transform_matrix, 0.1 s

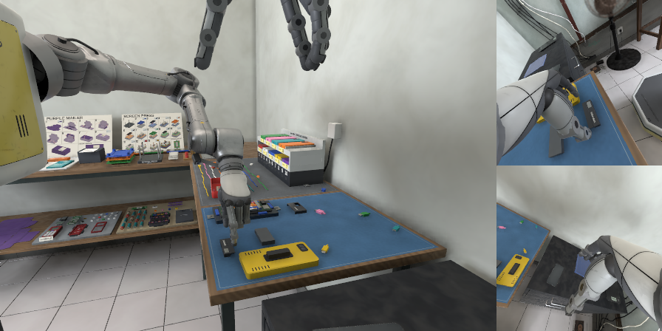R 515 -68 409, 0 0 -100, 100 0 0, 104, tips 9 -10 133, 25 112 135, 7 113 135, -11 113 131. L 462 190 49, -8 -4 -100, -29 96 -2, 51, tips 11 -5 134, 16 -97 135, 7 -47 81, -11 -44 72. Base. Camera 491 -381 364, 4 97 -25, 100 -4 -2
right matrix: 0.000 1.000 -0.002 0.515 1.000 0.000 -0.003 -0.068 -0.003 -0.002 -1.000 0.409; gripper: 0.104; thumb: 0.009 -0.010 0.133; index: 0.025 0.112 0.135; middle: 0.007 0.113 0.135; ring: -0.011 0.113 0.131
left matrix: -0.954 -0.290 -0.079 0.462 -0.288 0.957 -0.040 0.190 0.087 -0.016 -0.996 0.049; gripper: 0.051; thumb: 0.011 -0.005 0.134; index: 0.016 -0.097 0.135; middle: 0.007 -0.047 0.081; ring: -0.011 -0.044 0.072
base: 0.000 0.000 0.000

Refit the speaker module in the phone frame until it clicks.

right matrix: 0.000 1.000 -0.001 0.514 1.000 0.000 -0.002 -0.068 -0.002 -0.001 -1.000 0.409
left matrix: -0.956 -0.281 -0.082 0.461 -0.279 0.960 -0.037 0.189 0.089 -0.013 -0.996 0.041; middle: 0.007 -0.047 0.080; ring: -0.010 -0.044 0.072
